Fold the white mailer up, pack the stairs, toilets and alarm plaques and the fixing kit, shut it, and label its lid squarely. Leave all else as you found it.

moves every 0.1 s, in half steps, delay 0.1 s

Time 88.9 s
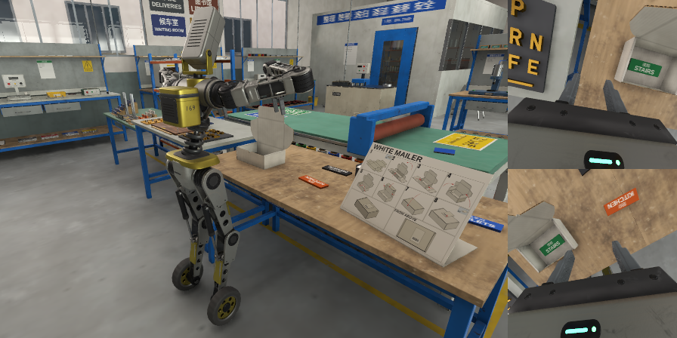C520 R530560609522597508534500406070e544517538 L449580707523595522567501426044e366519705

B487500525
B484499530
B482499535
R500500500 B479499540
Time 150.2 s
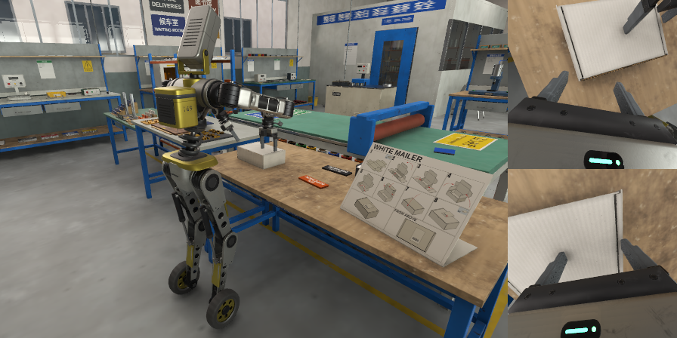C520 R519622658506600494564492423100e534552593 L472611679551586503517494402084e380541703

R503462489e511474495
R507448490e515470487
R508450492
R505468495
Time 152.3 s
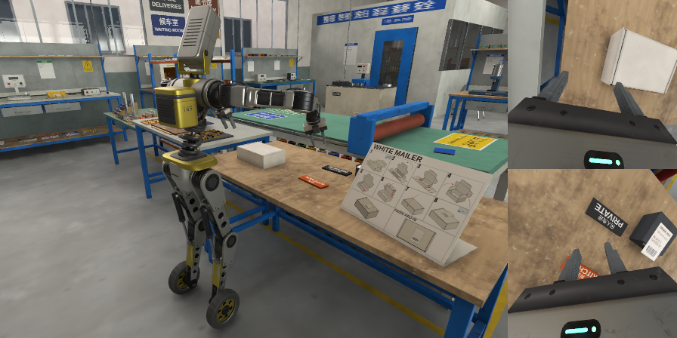C520 R585602611531593519595470492044e544537534 L460599704537592508560483422084e369533702

R599486431499466480500
R599488431498466478500
R599488431498466478500
R598492433497468476500
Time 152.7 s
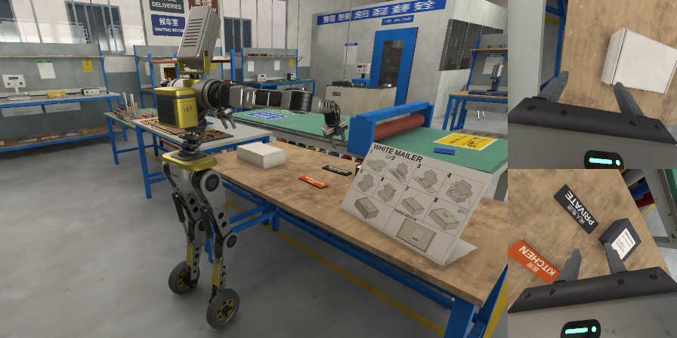C520 R610599593540587529587454519044e541536525 L460599703537592508560483422084e369533702

R592514435495468474500 L500500500
R582542444495468474500
R551578467495470474500
R520600488494472477500
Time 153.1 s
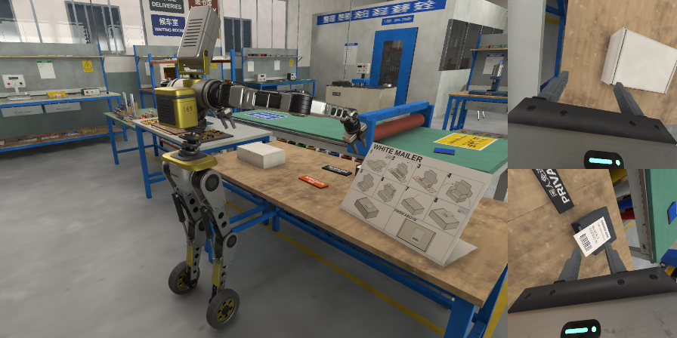C520 R628602581546581536572442538044e542540527 L460599703537592508560483422084e369533702

R502574499496482485500
R498534501
hold
hold
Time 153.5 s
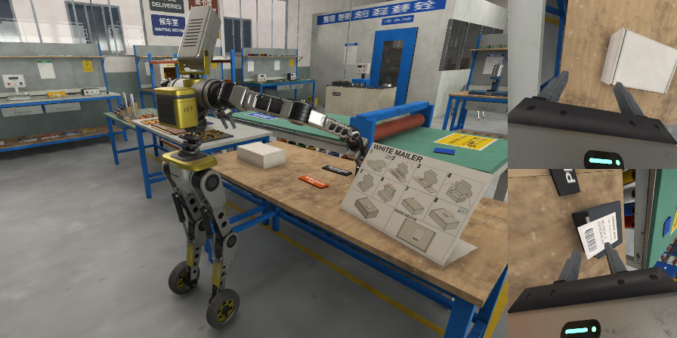C520 R631617579550576541559435548044e542548531 L460599703537592508560483422084e369533702

hold
hold
R502534501e504516522
R505564503e503538541
R508554508
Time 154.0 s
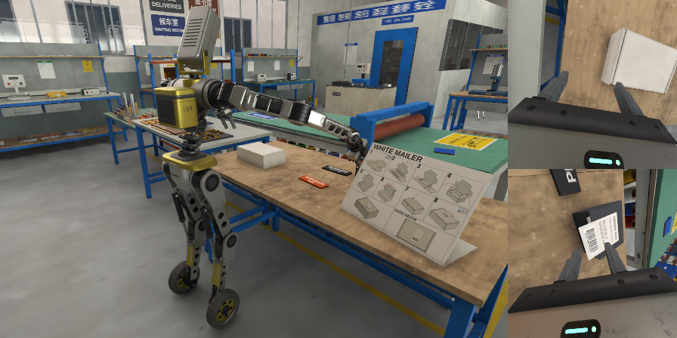C520 R631620579550576541560436548044e542549533 L460599703537592508560483422084e369533702

R510528507500500500472
R513500511
R516482514500500500470
R516480512
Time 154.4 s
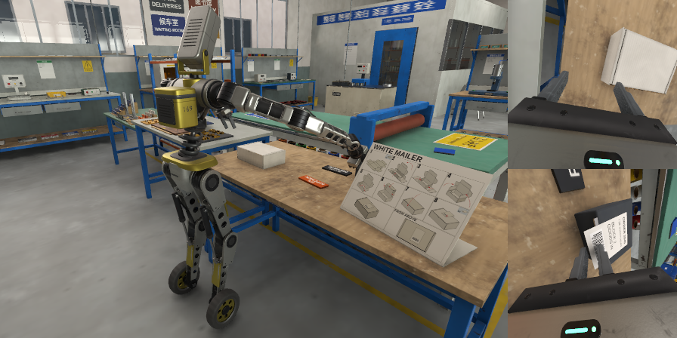C520 R633627581550576541559435548016e542555541 L460599703537592508560483422084e369533702

R516478514
R509490510
R502496506
hold
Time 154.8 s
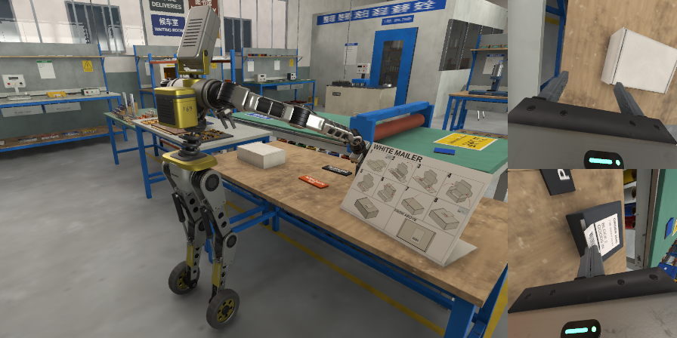C520 R636621583551576541559435547000e543553543 L460599703537592508560483422084e369533702

hold
hold
R496490501
R498466501497498503500
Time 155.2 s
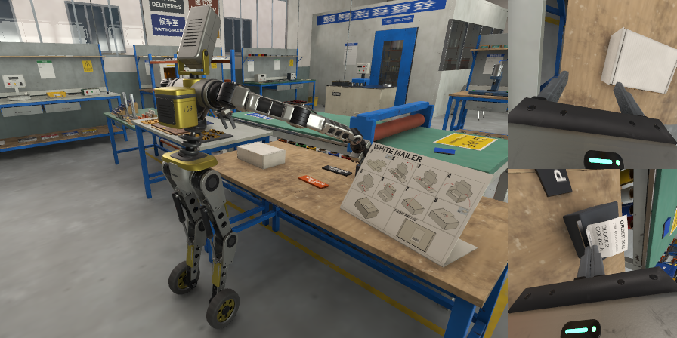C520 R636620584551575541559434547000e543553543 L460599703537592508560483422084e369533702

R507434504
R513416511
R519410516
R514418521e508458508
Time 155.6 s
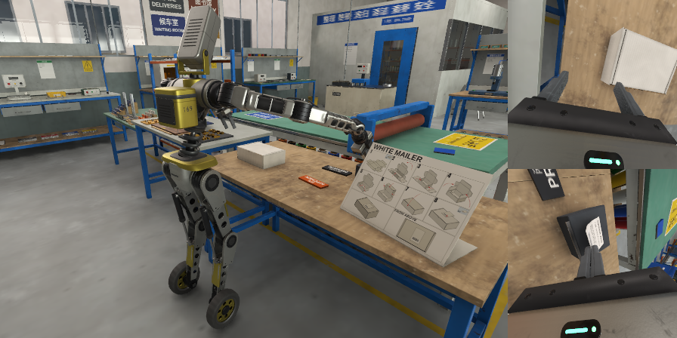C520 R637608585550576541559436548000e544546539 L460599703537592508560483422084e369533702

R483450530
R448482537
R429498543
R417500552
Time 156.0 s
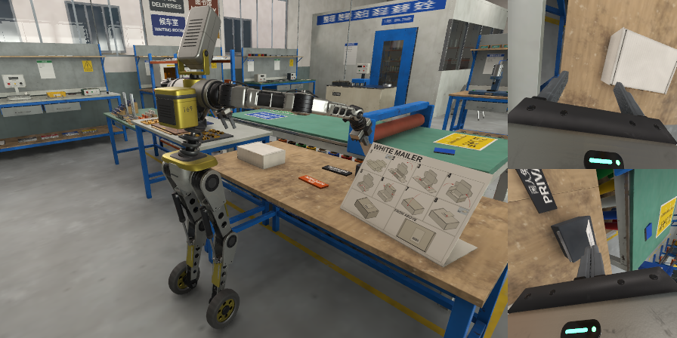C520 R632596592550577540559436549000e544538532 L460599703537592508560483422084e369533702

R406500559
R401500561
R401500561500502500500
R403502560
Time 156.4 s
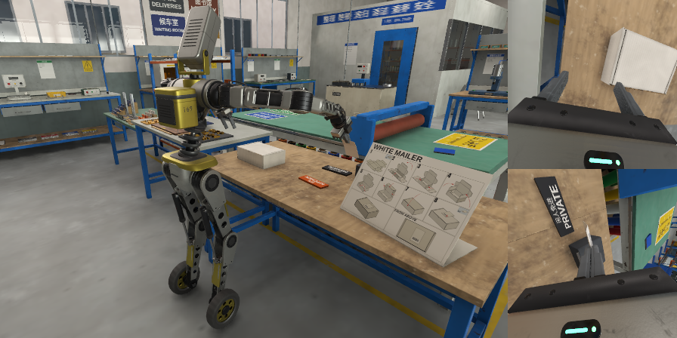C520 R614596603550576541559435548000e542536527 L460599703537592508560483422084e369533702

R403500562
R403500562501500502500e507500517
R403500562e510500528
R403500562e513502538
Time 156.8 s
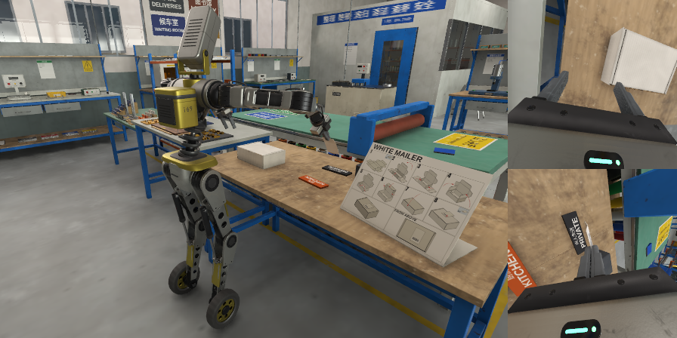C520 R589596618551576540560436548000e543536530 L460599703537592508560483422084e369533702

R405500560e514504542
R405500560e514506552
R403500560500502500500
R403500560
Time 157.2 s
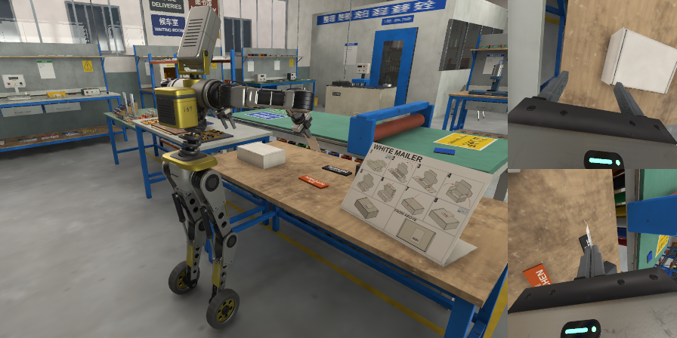C520 R570596630550577540560436548000e545537538 L460599703537592508560483422084e369534702

R403500560
R405500560
R405500560e497508594
R403500560e489504603
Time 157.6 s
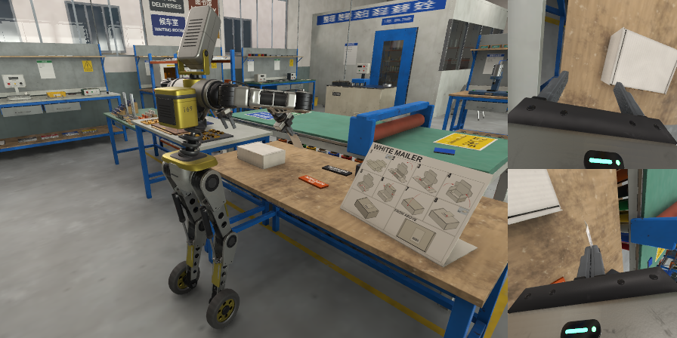C520 R549596644551576540560435547000e547540556 L460599703537592508560483422084e369533702

R403498560
R403500560
R405500560501502502500
R405500560
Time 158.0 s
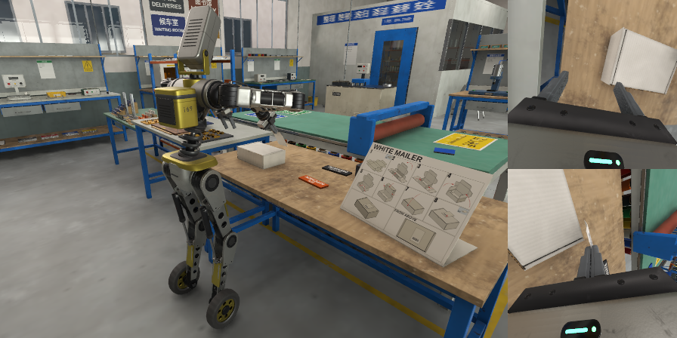C520 R524596659551576539560436547000e540544585 L460599703537592508560483422084e369533702

R415502553
R452504530
R488506508
R502506499
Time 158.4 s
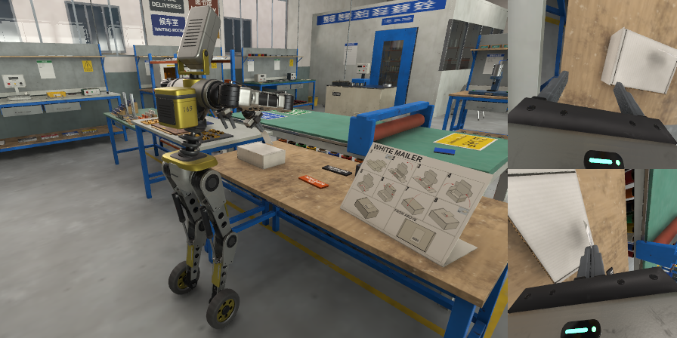C520 R510596668551577539561436547000e533546596 L460599704537592508560483422084e369533702

hold
hold
hold
R486522487e495508504
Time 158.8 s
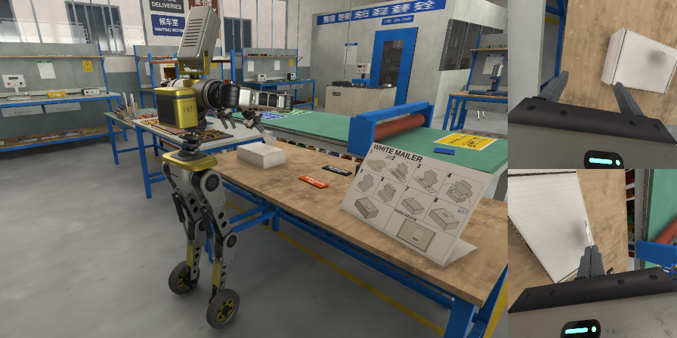C520 R510597668551577539561436547000e533546596 L460599703537592508560483422084e369533702

R475540478e494518502
R479538483
R490528493
R487530491
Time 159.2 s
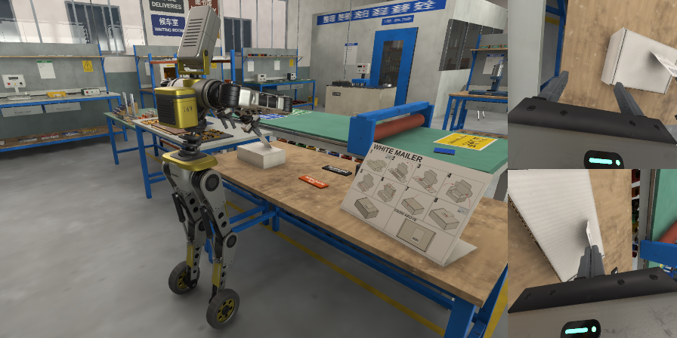C520 R506603664551577539561436547000e532549596 L460599703537592508560483422084e369533702

R479534485
R479540483
R482542486
R487542491
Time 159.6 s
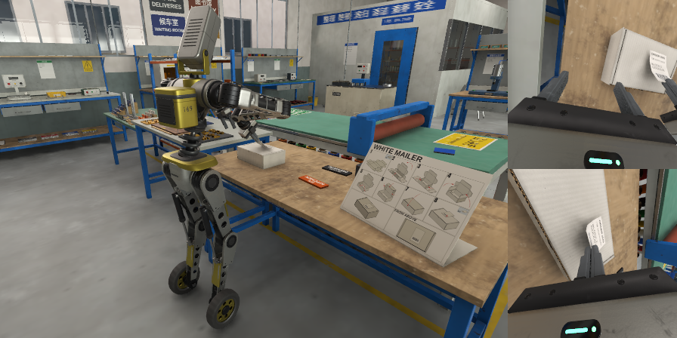C520 R503610662551577539561436547000e531554597 L460599703537592508560483422084e369533702

R495536495499500502530
R505518505489500511500
R515500510482500524540
R521492515479500531530e518474489
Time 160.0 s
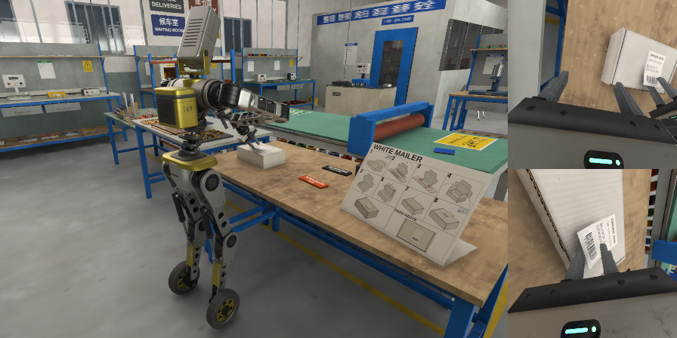C520 R502618661546582535565442550044e530557595 L460599703537592508560483422084e369533702

R521494515478500531516
R516500512477500529500
R508508508477500529500
R503512503477500529500
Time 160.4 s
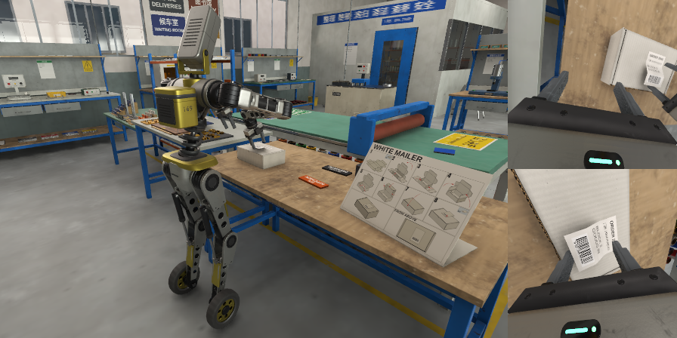C520 R505617664528594521574465557071e532554595 L460599703537592508560483422084e369533702

R500514500477500529500
R498516499479500531500
R497516497479500529500
R499516496478500527500
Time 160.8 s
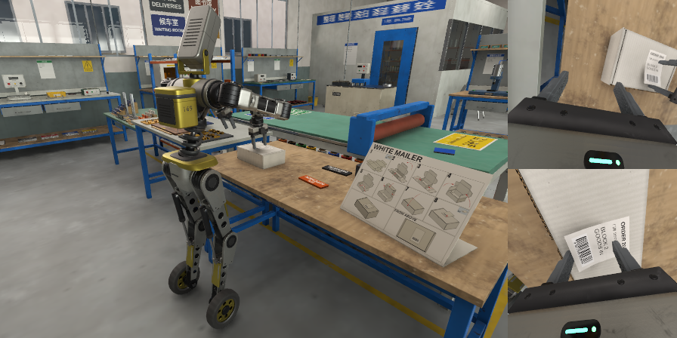C520 R506620664505600504579493561071e531555596 L460599703537592508560483422084e369533702

R498514499480500526512
R493508496488500516500
R492506492497500503514
R487506489
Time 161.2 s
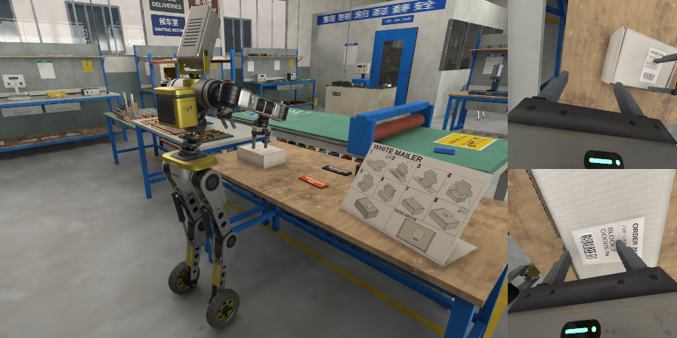C520 R504621663488599491578515560094e528557599 L460599703537592508560483422084e369533702

R490508488498500501511
R486506485
R488506487
R490506488497500503500
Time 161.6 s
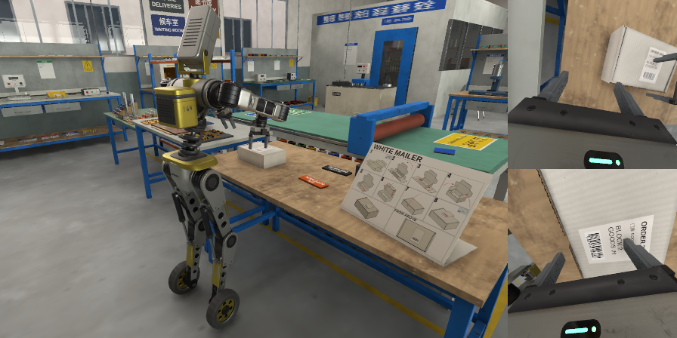C520 R503621662489599492578514560108e528557598 L460599703537592508560483422084e369533702

hold
hold
hold
R505502505502500493484
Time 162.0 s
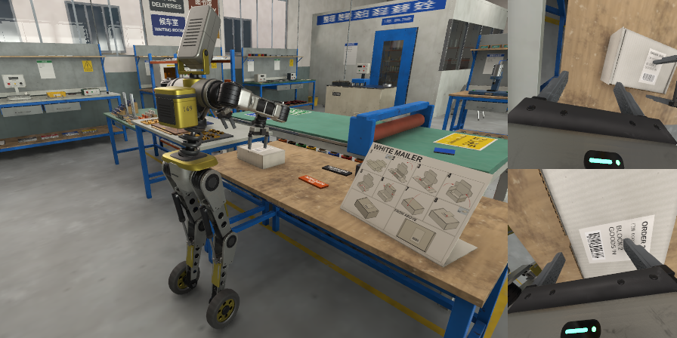C520 R502621661488599492578514560108e529558597 L460599703537592508560483422084e369533702

R512498513508500485468
R518492520514500482500
R517490522514500484500
R516500535509500489500
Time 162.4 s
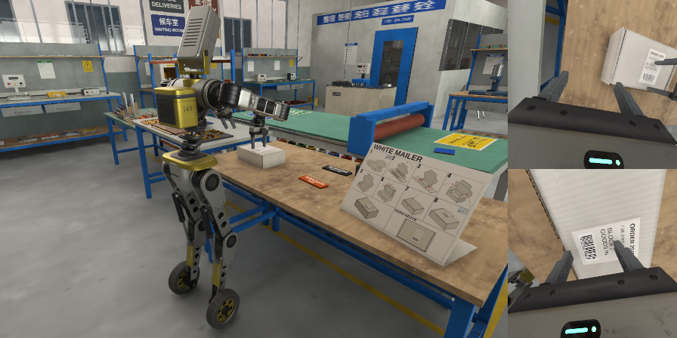C520 R505620665500600500579499561076e529556598 L460599703537592508560483422084e369533702

R512514544
R507522531
R503522512e491502511
R500514500
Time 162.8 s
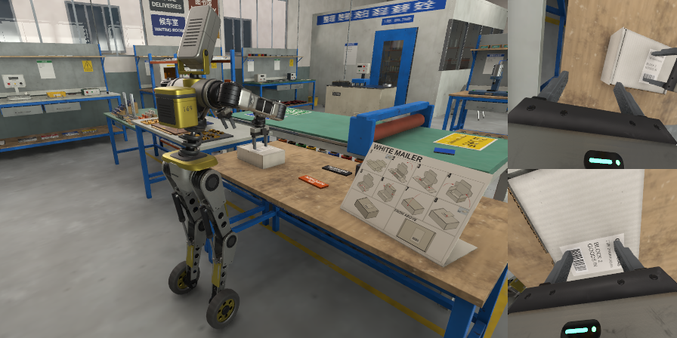C520 R507623672502600501579497561076e525557602 L460599704537592508560483422084e369533702

R500506500
R499498498
R504488493
R526488466
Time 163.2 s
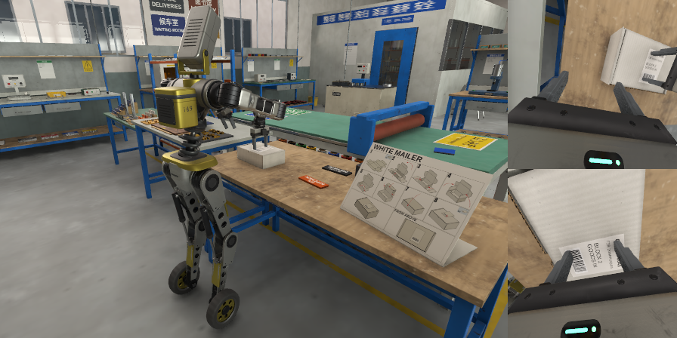C520 R507623671502600502579497561076e525556602 L460599704537592508560483422084e369533702

R543496445
R534510457
R512518484
R499514498
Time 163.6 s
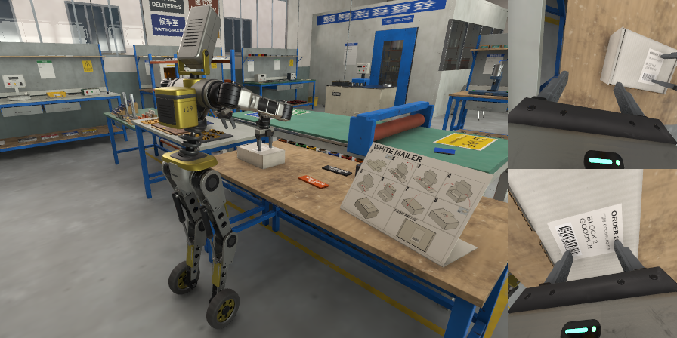C520 R514623663502600502579497561076e532556594 L460599703537592508560483422084e369533702

R500506500
R498496501
R497486503500500500460
R494484510500500500460
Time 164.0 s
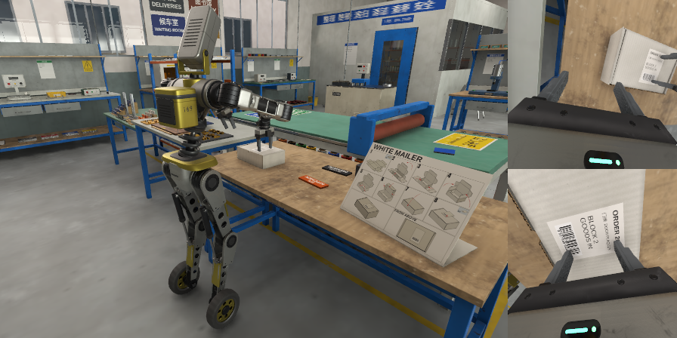C520 R513622663502600502579497561074e532556594 L460599704537592508560483422084e369533702

R488490516500500500460
R486498518500500500470
R486506516
R493516510
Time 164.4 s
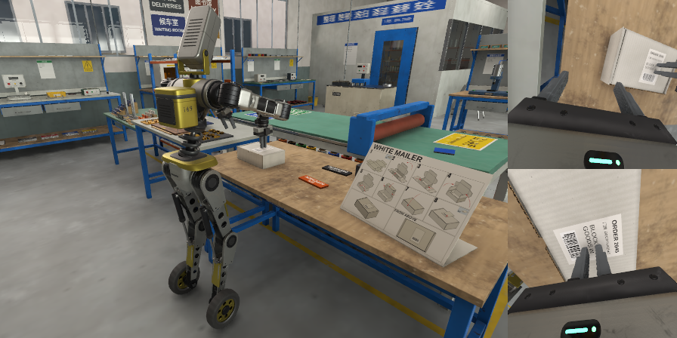C520 R511621666502600502579497561013e530555596 L460599703537592508560483422084e369533702

R497522505
hold
hold
R498496501 L501502502498500501500
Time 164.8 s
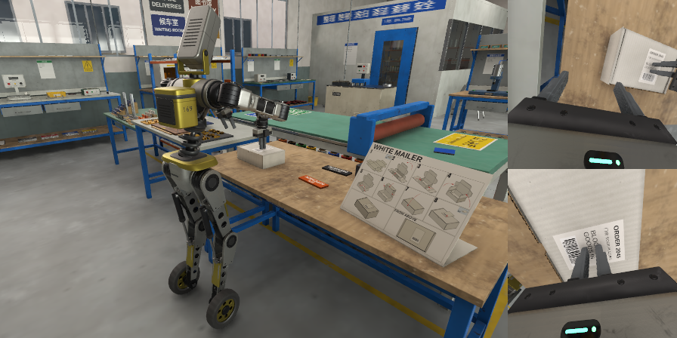C520 R510624667502600502579497561013e529557598 L460599703537592508560483422084e369533702

R498486501
R500484500
hold
hold
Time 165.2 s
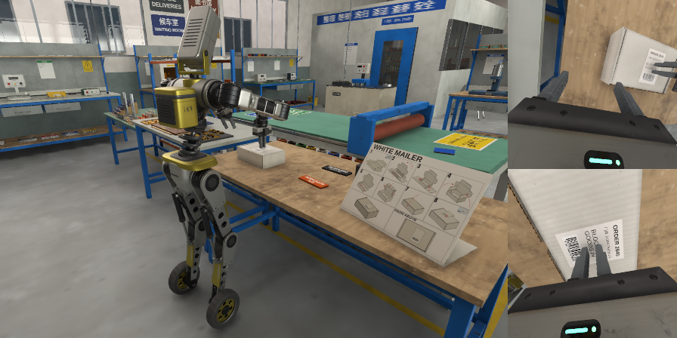C520 R510621667502600502579497561013e529556598 L460599704537593508560482422084e369533702

hold
R501464489503500495506e516474491
R503428474506500492519
R506424455512500484500
R508438440517502479514
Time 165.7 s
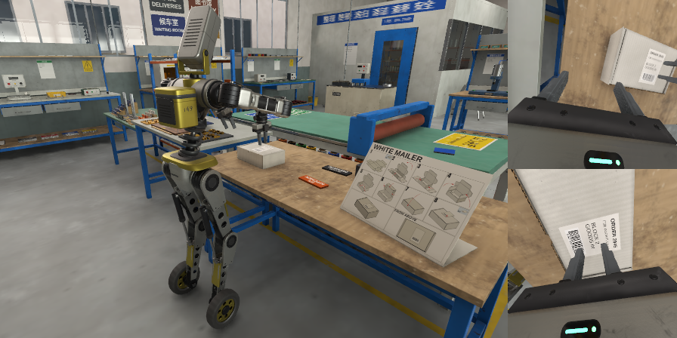C520 R510613665505600504579493561032e533551595 L460599704537593508560482422084e369533702

R508444433518500476500
R508444431518500474513
R508446431518500474500
R507450436516500477500
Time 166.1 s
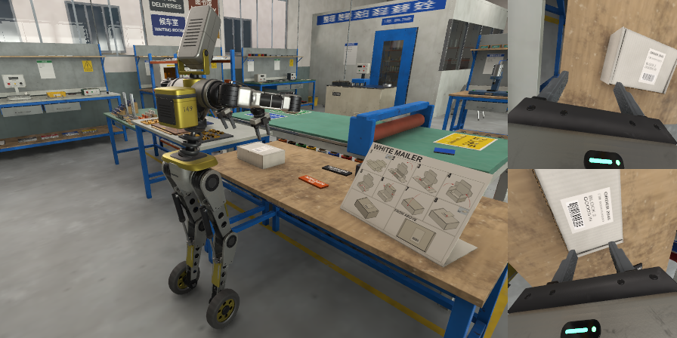C520 R512598648526595520575467558059e543543578 L460599704537593508560482422084e369533702

R505470459511500487500
hold
L500500500
hold
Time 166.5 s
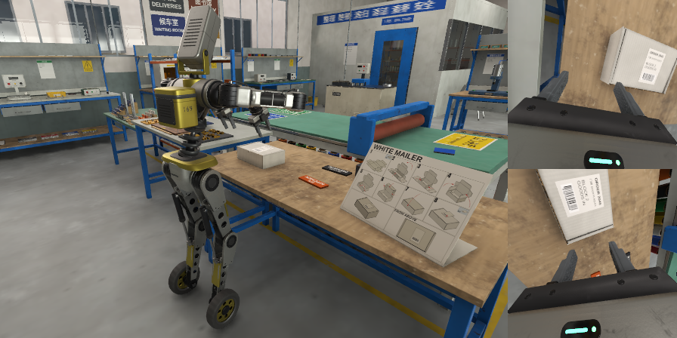C520 R513593641533590527572457555059e544542574 L460599703537593508560482422084e369533702

R500500500
hold
hold
hold
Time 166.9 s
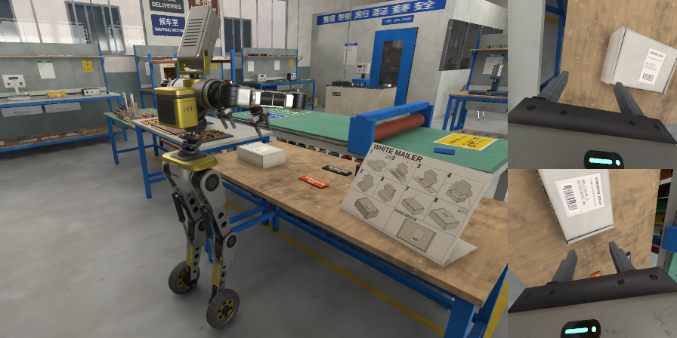C520 R513593641533591526572458555059e544542574 L460599703537593508560482422084e369533702

hold
hold
hold
hold
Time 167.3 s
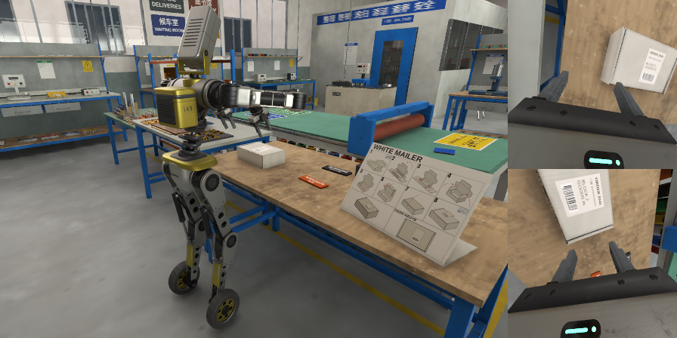C520 R513593641533591526572458555059e544542574 L460599703537593508560482422084e369533702

done
